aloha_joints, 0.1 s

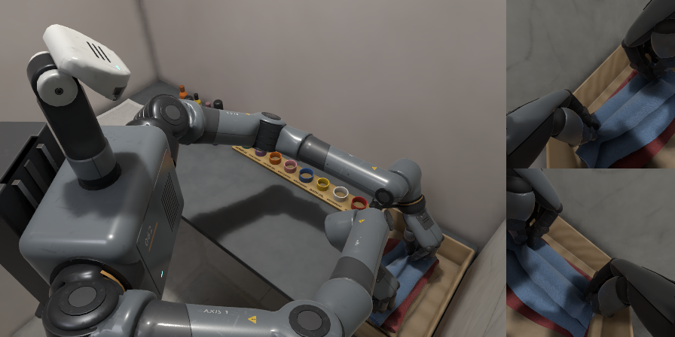R joints 86 23 -93 74 -122 84 -65, 572 14 64, -1 -1 -100, 78 -63 0, 0, tips 16 49 119, 24 54 123, 6 58 125, -13 52 121. L joints 48 38 -45 77 68 -55 -15, 685 129 68, 0 1 -100, -65 76 1, 0, tips 15 -40 124, 24 -52 125, 6 -53 126, -13 -47 121. Torso joints 669. Base. Camera 344 -404 933, -7 69 -72, 100 6 -4
[0.834, 0.670, -0.792, 1.342, 1.191, -0.967, -0.268, 0.00, 0.015, -0.040, 0.124, 0.024, -0.052, 0.125, 0.006, -0.053, 0.126, -0.013, -0.047, 0.121, 1.495, 0.399, -1.618, 1.291, -2.132, 1.461, -1.142, 0.00, 0.016, 0.049, 0.119, 0.024, 0.054, 0.123, 0.006, 0.058, 0.125, -0.013, 0.052, 0.121, 0.669, 0.000, 0.000, 0.000]

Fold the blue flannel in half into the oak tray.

[0.832, 0.657, -0.798, 1.322, 1.188, -0.955, -0.277, 0.00, 0.024, -0.085, 0.098, 0.022, -0.024, 0.111, 0.006, -0.036, 0.117, -0.013, -0.048, 0.121, 1.485, 0.390, -1.623, 1.275, -2.135, 1.455, -1.138, 0.00, 0.023, 0.076, 0.102, 0.022, 0.036, 0.113, 0.006, 0.044, 0.118, -0.013, 0.052, 0.121, 0.669, 0.000, 0.000, 0.000]
